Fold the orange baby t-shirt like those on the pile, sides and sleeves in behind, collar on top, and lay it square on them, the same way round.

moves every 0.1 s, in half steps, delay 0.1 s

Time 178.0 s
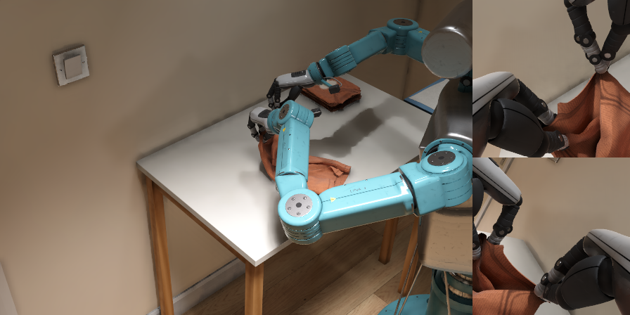C538 R528739614464593489407466513000t512546623i521545624m501552626e621708668 L517745591493595532570527434000t515463625i522449626m505450625e536724488

L504496495
L502498499501500502500
hold
hold
hold
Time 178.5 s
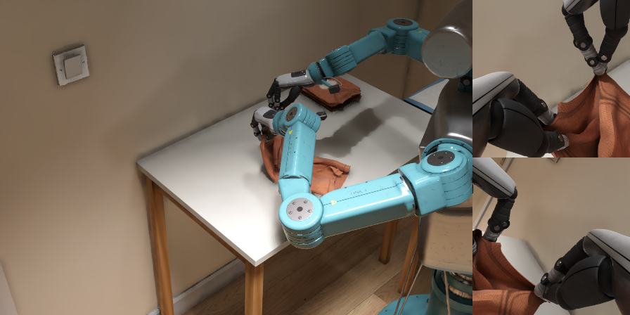C538 R528739614464593489407466513000t512546623i521545624m501552626e621708668 L519744590489593534568532435000t515463625i522449626m505450625e536725486

hold
R503500498499500503500 L503500498501500502500
R509500496501500504500 L507500496503500505500
R514500495502500506500 L510500493506500506500
R514500493501500509500 L513500494507500507500e503504483
R518500490501500512500 L514500493508500509500
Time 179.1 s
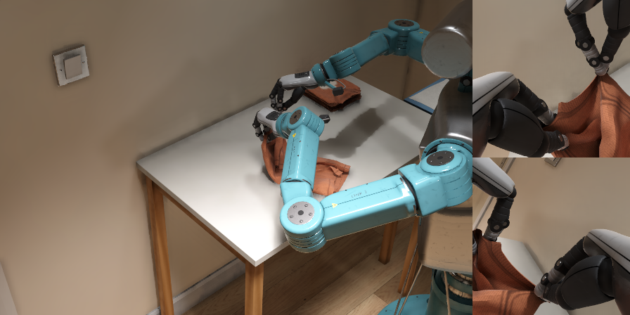C538 R530739613461591490408462512000t512546623i521545624m501552626e622709668 L520744589486592537567536436000t515463625i522449626m505450625e537726484

R519500489501500512500 L518496490509500510500
R522500490503500512500 L518498488509500510500
R522500490503500512500 L518498488509500510500
R522500490502500513500 L518498490511500509500
R522500490502500513500 L518498490511500509500
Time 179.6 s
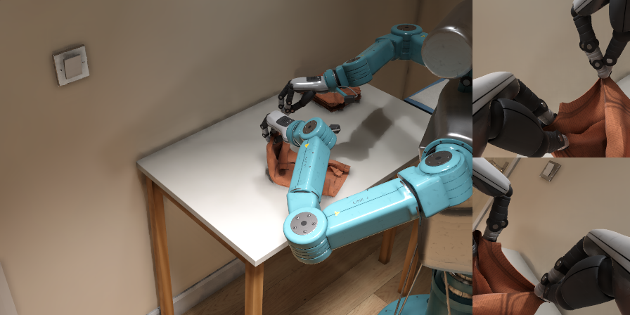C538 R535738611450586491413451512000t512547623i521545624m501552626e626713670 L524743586477587545563548439000t515463625i522449626m505450625e538729479

R519500489501500512500 L515498490509502510500
R515500490501500509500e508508502 L513498491508502509500
R513500494500500507500e506504501 L512500492506500506500
R511500495502500506500e506504501 L509500496505500504500
R506502498 L503500498502500503500
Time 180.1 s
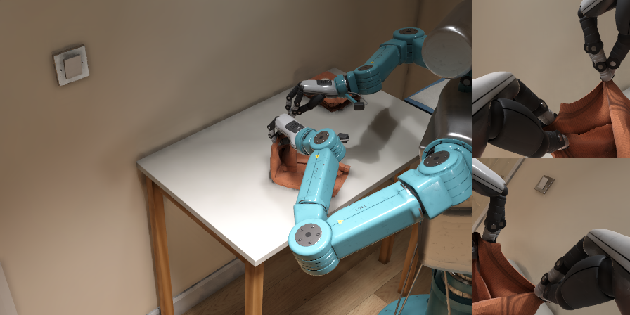C538 R539738609443582492418444511000t512547623i521545624m501552626e629717671 L528742584472581551559557443000t515463625i522449626m505450625e541733475

hold
hold
Rt508533480m504484491
hold
hold
hold
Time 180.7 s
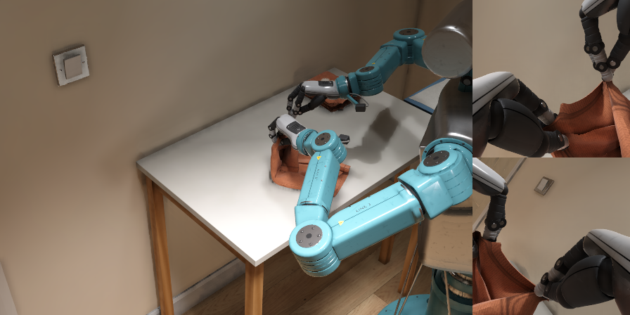C538 R540738608442581493419443511000t513549623i521545624m503553627e629717671 L528742584471580552558558443000t515463625i522449626m505450625e542733474

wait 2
R497500502 L497500502 B499501500
R492500503 L493500504 B497501500
R491500504 L491500504 B495500500
R489500505 L489500505 B493500500
R484500508 L486500507 B491500500
R481498508 L481500508 B490500500
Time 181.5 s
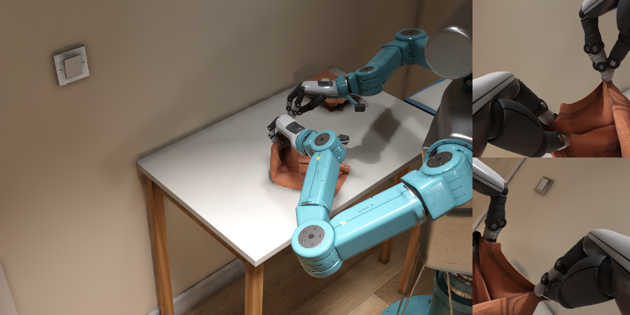C538 R540738608442581493419443511000t513549623i521545624m503553627e630717669 L528742584471580552558558443000t515463625i522449626m505450625e543733474

R480498509 L478498510 B489500500
R476500511 L477498513 B488500500
R475500512 L475500512 B486500500
R473500513 L473500513 B485500500
R473500513 L473500513 B485500500
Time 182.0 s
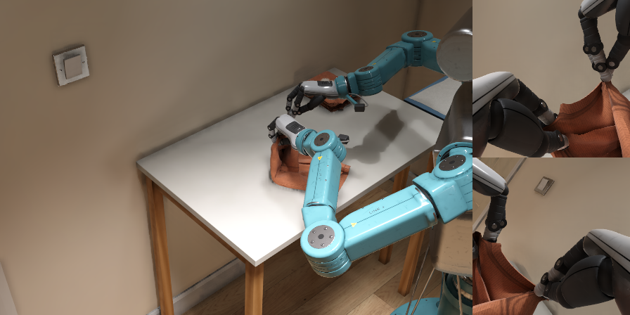C538 R539738608442581493419443511000t513549623i521545624m503553627e635717666 L528742584471580552559558443000t515463625i522449626m505450625e548732473

R471500515e492492498 L471500515e492490510 B485500500
R470500516e492494498 L468500514 B484500500
R471500515e491496497 L471498515 B484500500
R471500515498500501500e489496495 L473498513 B484500500
R471500515 L471500515 B485500500
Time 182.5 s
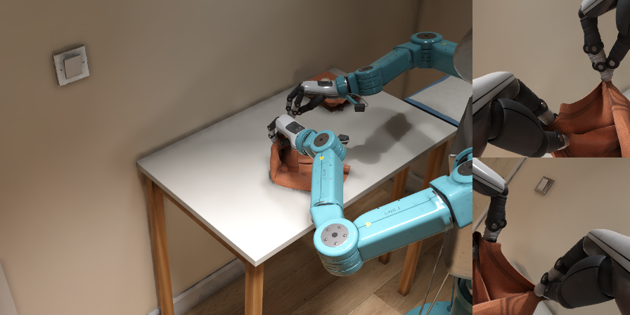C538 R539738608442581492419443511000t513549623i521545624m503553627e640716661 L528742584471580552558558443000t515463625i522449626m505450625e554730473

R473500513 L472502512 B486500500
R475498512 L473500511 B486500500
R476500511 L475500512 B487500500
R478500510 L479498512 B488500500
R479500512 L481500511 B489500500
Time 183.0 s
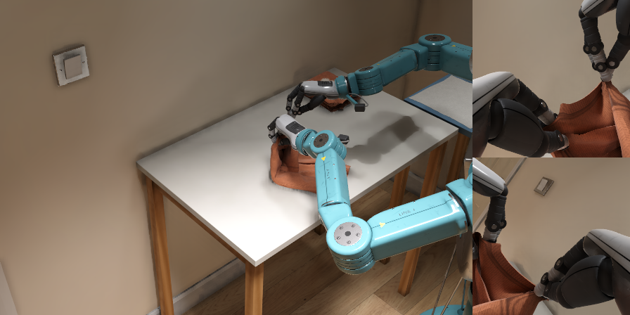C538 R539738608442581492419443511000t513549623i521545624m503553627e644715656 L528742584471580552558558443000t515462625i522449626m505450625e561729473

R482498510 L481500508 B491500500
R486498507 L486500507 B493500500
R489500505 L489500505 B494500500
R493502504 L492500503 B495500500
R497500502 L496500501
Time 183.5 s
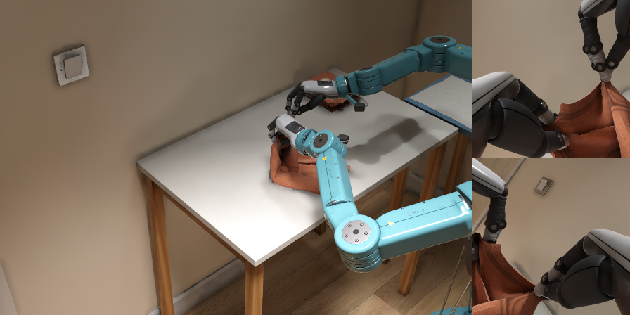C538 R539738608442581492419443511000t513549623i521545624m503553627e647715653 L528742584471580552558558443000t515462625i522449626m505450625e564729473

hold
L498502501
hold
hold
hold
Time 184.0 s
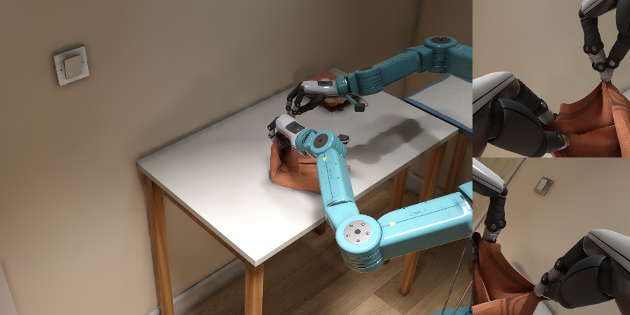C538 R539738608442581492419443511000t513549623i521545624m503553627e647715652 L528742584471580552558558443000t515462625i522449626m505450625e565729473

R505500497 L505500497
R513500494501500502500 L511500495501500502500
R519502492501500504500 L516502492
R520504491501500504500 L520502491504500502500
R524506489501500504500 L522504490
R527506487501500504500 L524506489504500502500
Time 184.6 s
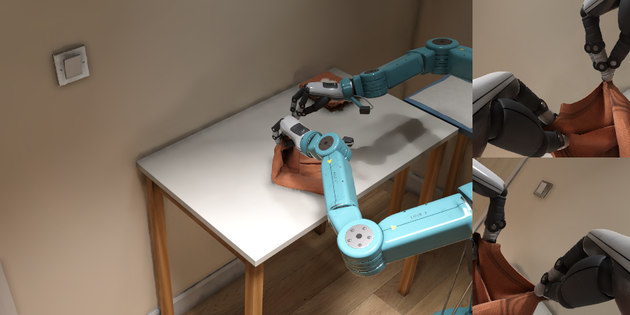C538 R543739607440580492420441511000t513549623i521545624m503553627e649717653 L531743583470579553558559444000t515462625i522449626m505450625e566731471

R532508486501500504500 L528508488504500502500
R532510486502500506500 L530508487503500505500
R532512486502500506500 L530508487503500505500
R532514486502500506500e518516505 L528510488505500504500
R532514486500500507500 L527512487505500504500
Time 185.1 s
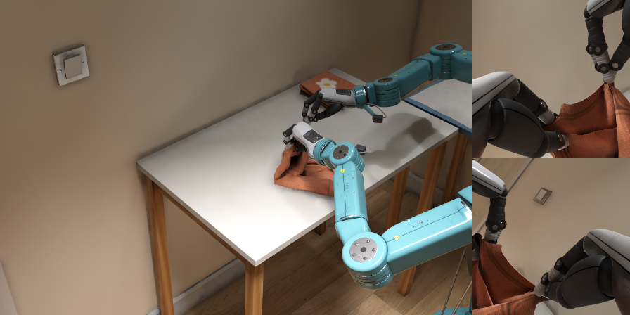C538 R551741603436576493423437510000t513549623i521545624m503553627e654722655 L538744580467576555556563446000t515462625i522449626m505450625e569736467

R532518486 L527514487503500505500
R527518487501500504500 L524516489503500505500
R524518489502500506500 L523516492505500504500e513514487
R522518490 L520514491e511512488
R520516491499500503500 L517512493502500503500e512514489
